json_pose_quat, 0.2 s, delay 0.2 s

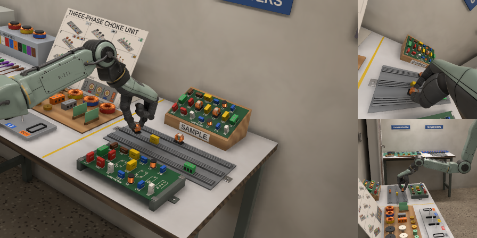R 610 201 86, 3 1 -100, 100 2 3, 2, tips 20 39 148, 22 68 150, 8 53 79, -13 49 71. Base. Camera 213 -753 628, 44 78 -45, 89 -43 12
{"arm": {"position": [0.610, 0.201, 0.086], "rotation": [0.010, 0.698, 0.716, 0.015], "gripper": 0.002, "thumb": [0.020, 0.039, 0.148], "index": [0.022, 0.068, 0.150], "middle": [0.008, 0.053, 0.079], "ring": [-0.013, 0.049, 0.071]}, "base": [0.000, 0.000, 0.000]}

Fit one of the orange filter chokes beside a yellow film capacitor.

{"arm": {"position": [0.566, 0.142, 0.098], "rotation": [0.020, 0.879, 0.476, 0.010], "gripper": 0.000, "thumb": [0.022, 0.056, 0.143], "index": [0.024, 0.052, 0.144], "middle": [0.008, 0.053, 0.076], "ring": [-0.013, 0.050, 0.068]}}
